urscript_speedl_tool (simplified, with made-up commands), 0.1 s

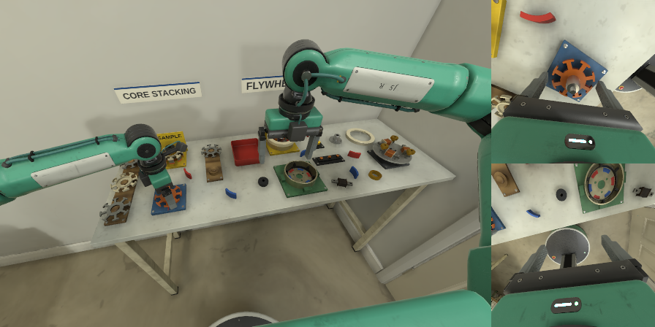R 100 313 355, 0 100 0, 99 0 13, 110. L -253 492 374, 0 100 0, 57 0 -82, 97. Base. Camera 1327, 0 69 72, 100 0 0

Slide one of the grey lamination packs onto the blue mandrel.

right: speedl(in_tool([0.000, 0.000, 0.000, 0.00, 0.00, 0.00]), a=5)
right: rq_move(0)
left: speedl(in_tool([-0.050, -0.010, -0.131, -0.01, -0.01, -0.05]), a=5)
left: rq_move(29)
set_base([0.000, 0.000, 0.00])
